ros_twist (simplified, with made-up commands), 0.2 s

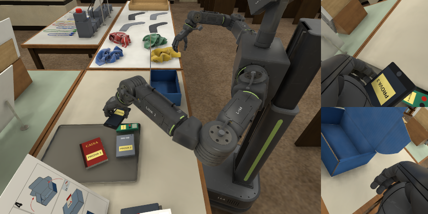R 447 -264 157, -7 5 -100, 71 71 -1, 44, tips 13 11 104, 18 68 105, 3 68 105, -11 69 102, -23 70 92. L 540 370 132, 0 -9 -100, -100 9 -1, 53, tips 12 -10 105, 18 -76 107, 3 -75 105, -11 -75 102, -23 -74 92. Base. Camera 210 841 642, 24 -72 -65, -95 -32 1

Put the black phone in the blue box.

right_twist: {linear: {x: -0.001, y: 0.002, z: 0.001}, angular: {x: 0.00, y: 0.00, z: 0.00}}
right_gripper: {position: 0.045}
right_thumb: {thumb_x: 0.000, thumb_y: 0.000, thumb_z: 0.000}
right_index: {index_x: 0.000, index_y: 0.000, index_z: 0.000}
right_middle: {middle_x: 0.000, middle_y: 0.000, middle_z: 0.000}
right_ring: {ring_x: 0.000, ring_y: 0.000, ring_z: 0.000}
right_little: {little_x: 0.000, little_y: 0.000, little_z: 0.000}
left_twist: {linear: {x: -0.015, y: -0.007, z: 0.000}, angular: {x: 0.00, y: 0.01, z: -0.08}}
left_gripper: {position: 0.038}
left_thumb: {thumb_x: 0.000, thumb_y: 0.000, thumb_z: 0.000}
left_index: {index_x: 0.000, index_y: 0.000, index_z: 0.000}
left_middle: {middle_x: 0.000, middle_y: 0.000, middle_z: 0.000}
left_ring: {ring_x: 0.000, ring_y: 0.000, ring_z: 0.000}
left_little: {little_x: 0.000, little_y: 0.000, little_z: 0.000}
cmd_vel: {linear: {x: 0.000, y: 0.000}, angular: {z: 0.00}}
